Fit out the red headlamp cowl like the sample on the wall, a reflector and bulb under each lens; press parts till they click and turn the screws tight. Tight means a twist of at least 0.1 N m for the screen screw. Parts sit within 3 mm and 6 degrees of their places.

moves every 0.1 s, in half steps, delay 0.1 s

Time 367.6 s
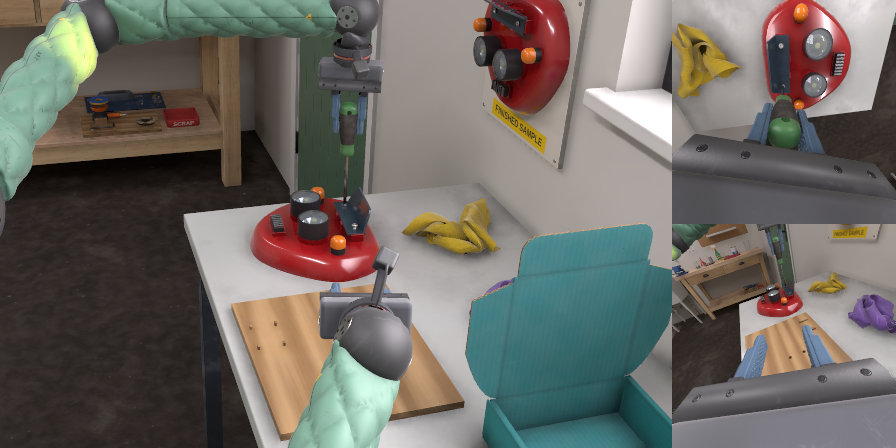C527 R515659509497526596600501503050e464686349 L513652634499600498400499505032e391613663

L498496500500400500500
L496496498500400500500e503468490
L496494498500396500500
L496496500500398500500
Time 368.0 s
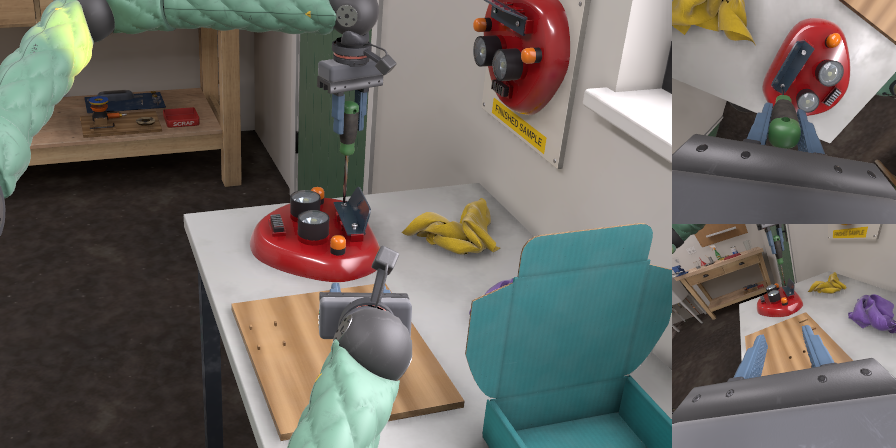C527 R515659509497526596600501503050e464686349 L514652634500600498414499449032e389606661

L496494500500396500500
L498496498500400500500
L498494498500424500500
L496496500502450500500
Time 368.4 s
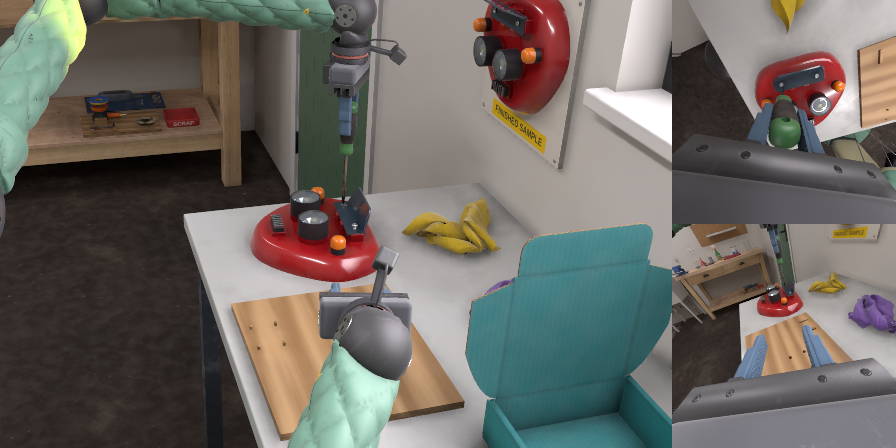C527 R515659509497526596600501503050e464686349 L514652634502600498481499402032e388597659

L496496500502464498500
L496496498500466500500
L496494498500466500500
L498494498500462500500
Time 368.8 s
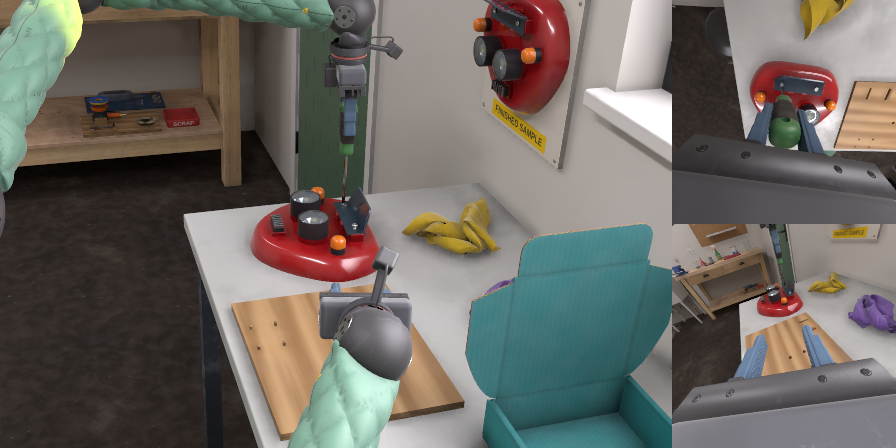C527 R515659509497526596600501503050e464686349 L514652634502600500510499401032e387592657

L498496498500438500500e515476487
L496496500500412500500
L496496500500398500500
L496494498500396500500
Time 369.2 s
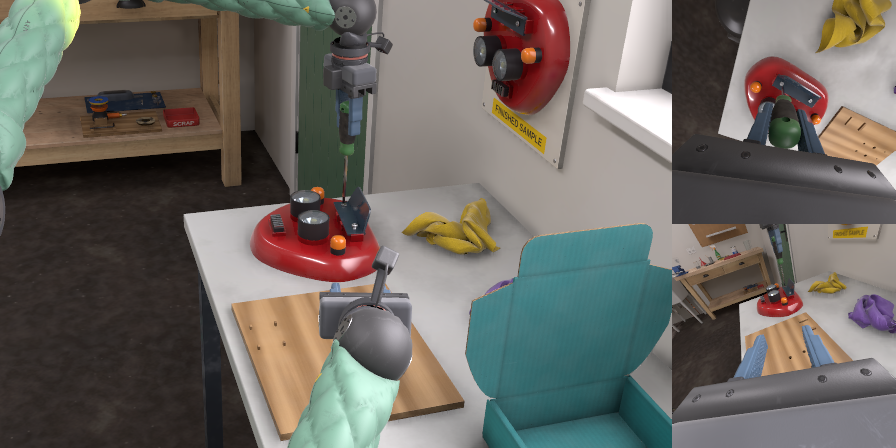C527 R515659509497526596600501503050e464686349 L514652634502600500556499417032e387586654

L496494498502398500500
L496496498502404500500
L498496498500440500500
L498494500500478498500
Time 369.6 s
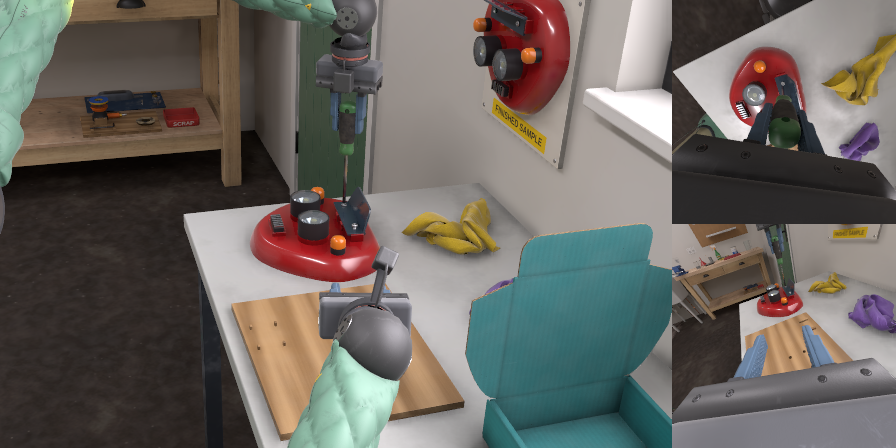C527 R515659509497526596600501503050e464686349 L513652634501600502597500477032e388572646

hold
L496496498500500500500
hold
L498494500
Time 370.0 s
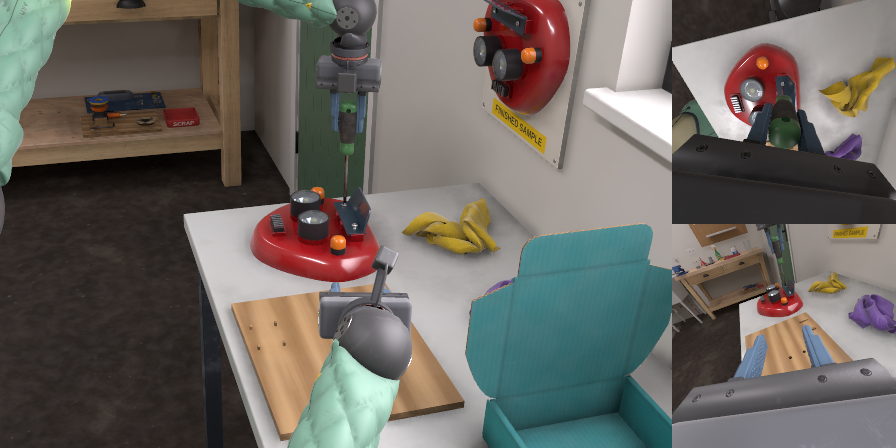C527 R515659509497526596600501503050e464686349 L513652634502600502599499487032e388571645

L498494506502500500500
L496500506
L496504500502500500500
L496508498
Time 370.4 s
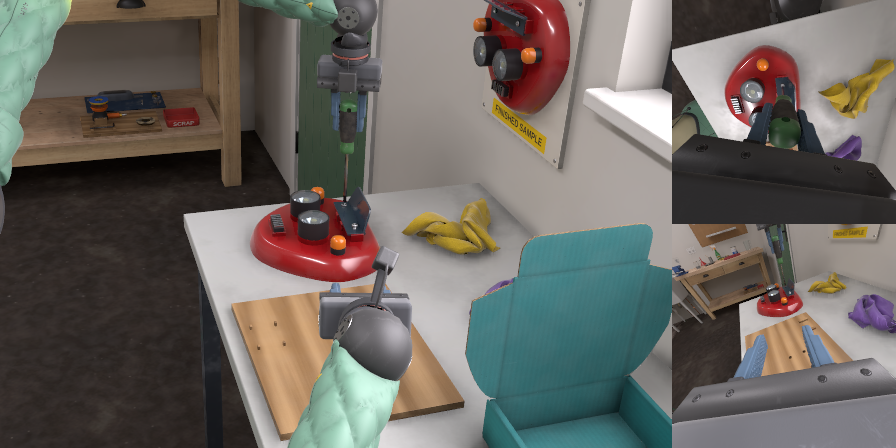C527 R515659509497526596600501503050e464686349 L514652635501600503599499487032e388571645

L498508498
hold
hold
hold
